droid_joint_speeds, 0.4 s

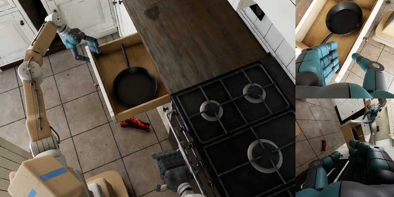R joints 42 9 99 81 -103 -22, 507 38 894, -14 88 -45, 37 47 80, 26, tips 0 -28 180, 43 24 184, 14 24 184, -14 24 184, -43 24 184. L joints -6 97 39 139 -92 -25, 366 766 899, 42 -41 -81, -85 -49 -19, 45, tips 0 37 180, 43 -33 184, 14 -33 184, -14 -33 184, -43 -33 184. Torso joints 337. Camera 383 -204 2164, 13 41 -90, 92 -38 -4

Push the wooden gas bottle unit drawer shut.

[0.00, 0.00, -0.01, 0.00, 0.00, 0.00, 0.83, 0.000, 0.000, 0.000, 0.000, 0.000, 0.000, 0.000, 0.000, 0.000, 0.000, 0.000, 0.000, 0.000, 0.000, 0.000, -0.77, -0.07, -0.05, 0.70, 0.09, 0.16, 0.71, 0.000, 0.000, 0.000, 0.000, 0.000, 0.000, 0.000, 0.000, 0.000, 0.000, 0.000, 0.000, 0.000, 0.000, 0.000, 0.000]
